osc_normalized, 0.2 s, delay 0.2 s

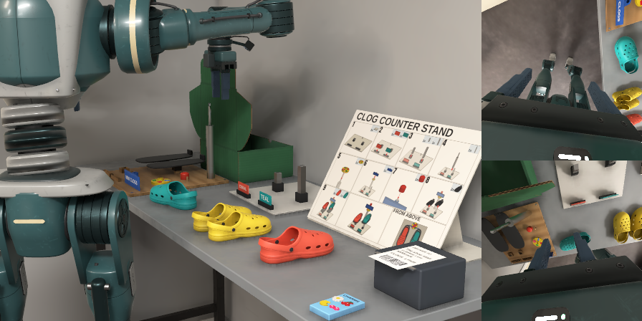R 435 -373 1087, 1 0 -100, -87 -49 -1, 46. L 272 51 1077, 0 0 -100, 0 -100 0, 110. Base. Camera -1431 -455 1294, 98 1 -21, 1 -100 -1

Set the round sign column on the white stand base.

[0.329, 0.100, -0.006, 0.000, 0.000, 0.000, 0.17, 0.000, 0.000, 0.000, 0.000, 0.000, 0.000, -1.00, 0.000, 0.000, 0.000]
